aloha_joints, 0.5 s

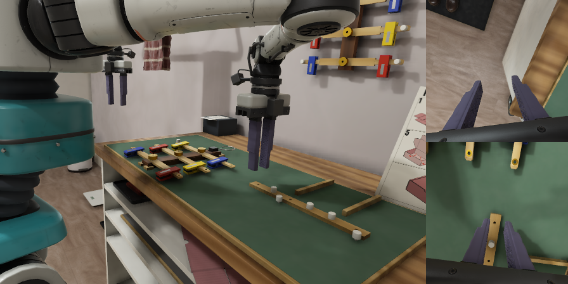R joints 105 67 -112 111 -87 80 -33, 418 -330 70, 1 1 -100, 97 -25 0, 27. L joints 93 57 -85 76 90 -98 -147, 523 412 140, 0 -1 -100, 24 -97 1, 54. Torso joints 342. Base. Camera -180 -663 279, 76 61 -23, 63 -78 4
[1.621, 0.998, -1.479, 1.329, 1.569, -1.704, -2.563, 0.43, 1.836, 1.170, -1.949, 1.942, -1.521, 1.399, -0.570, 0.21, 0.342, 0.000, 0.000, 0.000]

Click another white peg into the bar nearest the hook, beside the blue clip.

[1.622, 0.998, -1.479, 1.330, 1.568, -1.704, -2.562, 0.43, 1.840, 1.320, -1.944, 1.937, -1.549, 1.439, -0.714, 0.21, 0.342, 0.000, 0.000, 0.000]
